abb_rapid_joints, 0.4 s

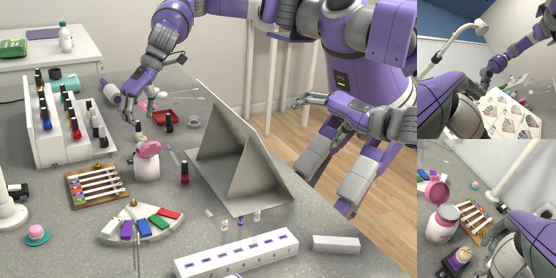R joints 131 56 -109 100 66 -50 49, 604 -234 121, 0 0 -100, 99 12 0, 41, tips 15 19 124, 24 75 126, 6 74 125, -10 40 66. L joints 31 51 15 118 127 -74 -51, 385 192 209, 5 -68 -73, -22 70 -68, 96, tips 15 12 123, 21 -106 124, 4 -106 125, -13 -107 122. Torso joints 349. Base. Camera 1064 688 613, -53 -70 -48, -80 60 1
T_ROB_R: MoveAbsJ [131.0,55.7,-108.7,100.2,65.6,-50.3,48.9], vmax, fine, tool0;
T_ROB_R: g_MoveTo 40.7;
T_ROB_R: Set_thumb [15.1,19.0,124.1];
T_ROB_R: Set_index [23.7,75.0,125.7];
T_ROB_R: Set_middle [6.0,74.4,125.2];
T_ROB_R: Set_ring [-10.3,40.2,66.3];
T_ROB_L: MoveAbsJ [31.0,50.8,15.4,117.6,127.3,-74.1,-51.1], vmax, fine, tool0;
T_ROB_L: g_MoveTo 96.0;
T_ROB_L: Set_thumb [15.1,12.0,123.1];
T_ROB_L: Set_index [21.1,-105.7,124.2];
T_ROB_L: Set_middle [4.0,-106.2,125.3];
T_ROB_L: Set_ring [-12.5,-106.9,121.6];
Set_torso [349.0];
Set_base [0.0,0.0,0.0];

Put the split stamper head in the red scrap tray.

T_ROB_R: MoveAbsJ [130.2,52.5,-107.9,96.9,64.4,-52.0,52.6], vmax, fine, tool0;
T_ROB_R: g_MoveTo 40.8;
T_ROB_R: Set_thumb [15.3,18.8,124.1];
T_ROB_R: Set_index [23.7,75.3,125.3];
T_ROB_R: Set_middle [6.0,74.6,125.2];
T_ROB_R: Set_ring [-10.3,40.2,66.4];
T_ROB_L: MoveAbsJ [30.9,50.8,15.3,117.4,127.3,-74.1,-51.2], vmax, fine, tool0;
Set_base [0.0,0.2,0.0];
